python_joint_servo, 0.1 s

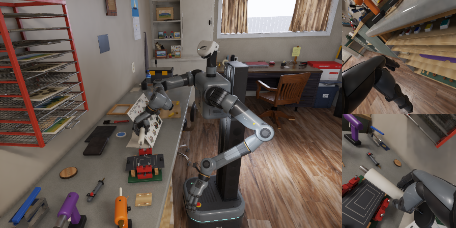R joints 86 11 -75 93 48 -94 98, 510 200 964, 0 -1 -100, 100 -1 0, 24, tips 17 27 123, 25 67 125, 6 67 125, -14 68 121. L joints -53 37 -9 116 -21 -43 84, 240 436 633, 0 -1 -100, -71 -70 1, 96, tips 17 13 122, 29 -106 123, 6 -107 125, -18 -107 121. Torso joints 603. Base. Camera 430 1312 1568, -8 -91 -41, -99 10 -4
right.servo_j([1.497, 0.194, -1.312, 1.631, 0.830, -1.647, 1.705])
right.gripper.move(0.024)
right.move_thumb(0.017, 0.027, 0.123)
right.move_index(0.025, 0.067, 0.125)
right.move_middle(0.006, 0.067, 0.125)
right.move_ring(-0.014, 0.068, 0.121)
left.servo_j([-0.918, 0.652, -0.165, 2.026, -0.365, -0.745, 1.473])
left.gripper.move(0.096)
left.move_thumb(0.017, 0.013, 0.122)
left.move_index(0.029, -0.106, 0.123)
left.move_middle(0.006, -0.107, 0.125)
left.move_ring(-0.018, -0.107, 0.121)
torso.move(0.603)
base.move(0.000, 0.000, 0.000)

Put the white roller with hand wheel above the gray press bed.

right.servo_j([1.462, 0.095, -1.393, 1.512, 0.771, -1.561, 1.737])
right.gripper.move(0.009)
right.move_thumb(0.019, 0.056, 0.112)
right.move_index(0.024, 0.049, 0.119)
right.move_middle(0.006, 0.058, 0.121)
right.move_ring(-0.014, 0.064, 0.120)
left.servo_j([-0.917, 0.648, -0.167, 2.022, -0.371, -0.742, 1.475])
torso.move(0.605)
